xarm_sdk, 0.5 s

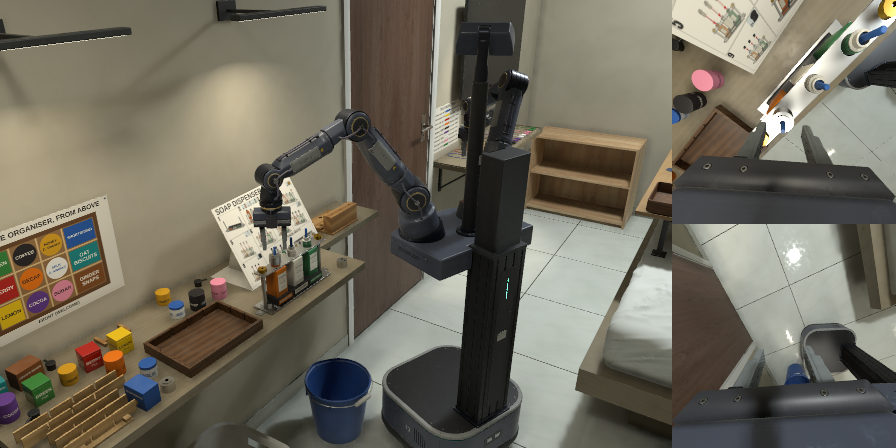R 401 -439 197, 0 0 -100, -100 -4 0, 55. L 115 702 202, -1 -1 -100, -53 -85 1, 50. Base. Camera -1305 1409 982, 76 -50 -41, -56 -83 -2
right.set_servo_cartesian([401.5, -439.2, 196.6, -179.9, 0.2, -87.5])
right.set_gripper_position(426)
left.set_servo_cartesian([115.3, 701.5, 202.1, 179.6, 0.1, -32.2])
left.set_gripper_position(387)
base.move(0.0, 0.0, 0.0)

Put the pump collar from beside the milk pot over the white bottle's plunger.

right.set_servo_cartesian([401.4, -439.5, 196.5, -179.9, 0.2, -87.5])
left.set_servo_cartesian([114.8, 701.5, 241.8, 179.6, 0.1, -32.2])
base.move(0.2, 0.0, 0.0)
